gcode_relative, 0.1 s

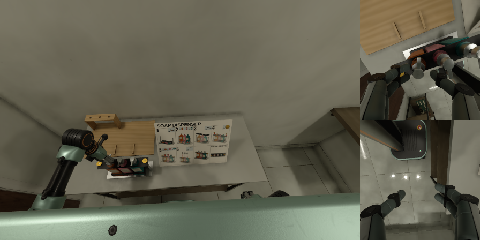R 129 -303 958, 0 0 -100, 100 0 0, 60, tips 0 -39 145, 12 38 146, -12 38 146. L 363 345 1004, 0 0 -100, -38 -92 0, 40, tips 0 29 145, 12 -28 147, -12 -28 147. Base. Camera 122 -4 1685, 56 -3 -83, -5 -100 0

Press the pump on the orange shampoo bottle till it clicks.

T1 G91 G1 X0.0 Y0.0 Z0.0 A0.0 B0.0 C0.0 S60.1
T2 G91 G1 X0.3 Y0.1 Z-0.3 A0.0 B0.0 C0.0 S38.2
T2 M100 (thumb) 0.0 -2.8 -0.1
T2 M100 (index) 0.0 2.5 -0.4
T2 M100 (middle) 0.0 2.5 0.0
